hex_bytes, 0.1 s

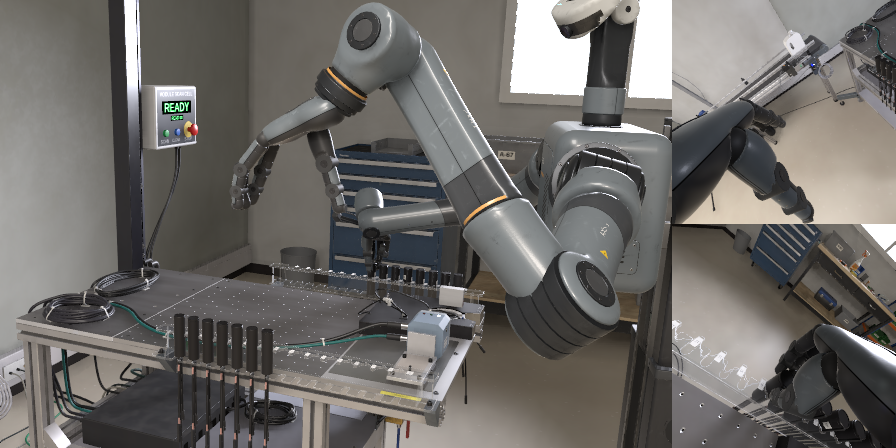R 115 515 1832, -1 100 2, 35 -2 94, 18, tips 16 28 123, 25 63 124, 6 63 124, -14 43 56. L -49 156 851, 0 100 0, 97 0 -22, 96, tips 17 13 122, 29 -106 123, 6 -107 125, -18 -107 121. Base. Camera 570, 1 21 98, 100 -3 0

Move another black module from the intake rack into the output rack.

7FB7FE7F4800800800CCA7FE7D980880081B804800815806800800800800800800800800800000800800800800800800800800800800800800800800800
